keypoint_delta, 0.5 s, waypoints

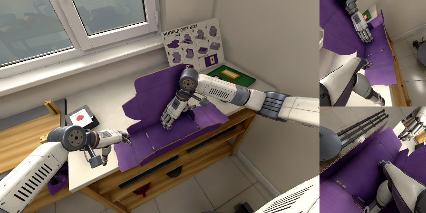R 56 560 445, 26 93 26, -81 36 -47, 96, tips 15 -36 106, 21 130 107, 4 130 108, -13 131 104, -31 125 83. L -216 527 268, -7 100 -5, -67 -9 -74, 96, tips 15 12 123, 21 -106 124, 4 -106 125, -12 -107 122, -28 -104 102. Base. Camera 1440, -7 72 69, 100 9 0

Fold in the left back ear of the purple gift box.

R498517502507491501512501500t499502502i500500500m502501502r501501500l500500500 L449506568467495534518502467t500500500i500500500m500500500l500500500 B500500500
